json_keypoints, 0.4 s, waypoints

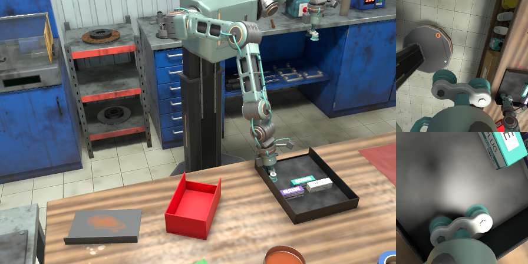R 649 -244 -1, 30 7 -95, 81 -55 21, 0. L 425 158 372, 1 -1 -100, 91 -42 1, 40. Camera 1392 -1094 934, -68 48 -55, 59 81 -3
{"right": {"points": [612.9, -251.8, 113.6, 640.5, -238.0, -2.8, 656.6, -249.1, 1.5]}, "left": {"points": [424.7, 159.7, 491.9, 452.5, 145.4, 372.3, 398.1, 170.8, 371.7]}}

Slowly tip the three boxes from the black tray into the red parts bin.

{"right": {"points": [611.8, -252.9, 150.8, 640.5, -238.0, 34.8, 656.5, -249.2, 39.1]}, "left": {"points": [425.8, 159.1, 491.9, 453.5, 144.8, 372.2, 399.1, 170.3, 371.6]}}
